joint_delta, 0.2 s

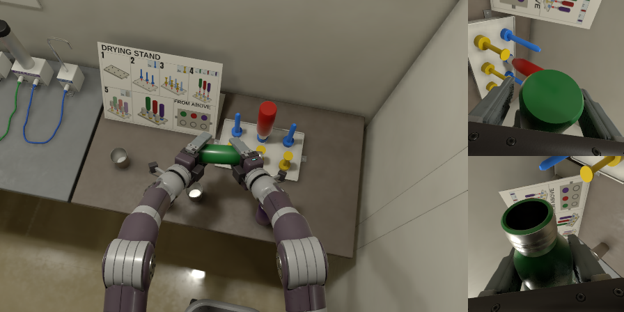R joints -18 34 17 95 142 35 132, 607 76 1083, 68 60 -42, -52 -1 -86, 60. L joints 7 0 60 83 132 34 129, 593 159 1091, 84 -31 -44, 46 0 89, 84. Torso joints 754. Base. Camera 154 9 2193, 37 5 -93, 19 -98 2

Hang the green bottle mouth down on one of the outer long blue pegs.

R500500500500500501501494 L502501499500497501501500 B500500500
